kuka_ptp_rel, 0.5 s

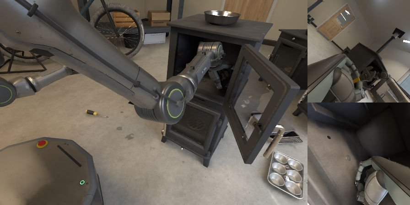R joints 34 22 69 8 -58 -15, 813 -438 514, 15 -38 -91, 97 22 7, 0, tips 13 43 129, 29 64 130, 8 53 82, -12 49 74, -25 48 66. L joints 6 -6 91 87 -51 -6, 581 -13 599, 0 -100 0, -98 0 -18, 4, tips 21 -38 129, 22 -67 131, 8 -53 74, -12 -52 66, -26 -50 60. Torso joints 462. Camera 56 -580 921, 66 46 -59, 59 -81 3

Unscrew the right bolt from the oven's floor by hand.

R: PTP_REL {A1 -0.05, A2 0.00, A3 0.18, A4 -0.02, A5 -0.09, A6 0.02}
R: GRIP(7.6)
R: SET_thumb({thumb_x 3.0, thumb_y -11.1, thumb_z 1.5})
R: SET_index({index_x -2.1, index_y 11.4, index_z 2.1})
L: PTP_REL {A1 -0.05, A2 0.00, A3 0.09, A4 0.00, A5 -0.02, A6 0.02}
L: GRIP(0.0)
